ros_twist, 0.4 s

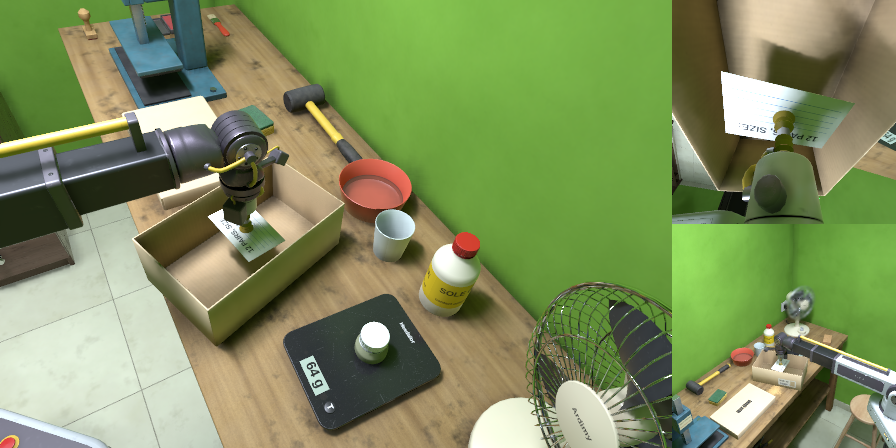R 534 -503 93, 0 1 -100, -10 -99 -1, 0. Camera 66 -727 689, 66 9 -74, 24 -97 9

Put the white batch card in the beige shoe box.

twist: {linear: {x: 0.000, y: 0.000, z: -0.160}, angular: {x: 0.00, y: 0.00, z: 0.00}}
gripper: {position: 0.000}
